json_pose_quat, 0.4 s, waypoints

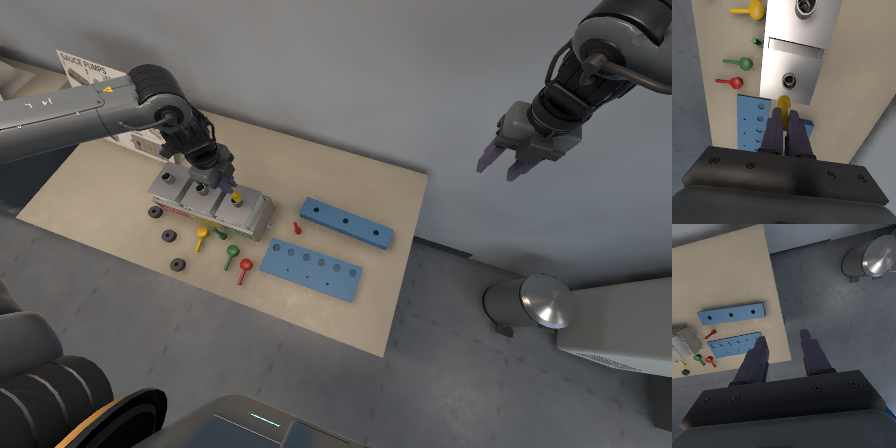R 570 -180 459, 1 0 -100, -2 -100 0, 46. L 444 400 268, 0 0 -100, 100 -1 0, 10. Base. Head 19 69. Camera 213 18 867, 34 12 -93, 32 -95 0
{"right": {"position": [0.570, -0.180, 0.459], "rotation": [0.001, -1.000, 0.008, -0.003], "gripper": 0.046}, "left": {"position": [0.444, 0.400, 0.268], "rotation": [0.001, 0.709, 0.705, -0.002], "gripper": 0.010}, "base": [0.000, 0.000, 0.000], "head": [0.330, 1.198]}

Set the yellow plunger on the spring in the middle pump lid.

{"left": {"position": [0.449, 0.535, 0.258], "rotation": [0.001, 0.709, 0.705, 0.000], "gripper": 0.007}, "head": [0.329, 1.195]}
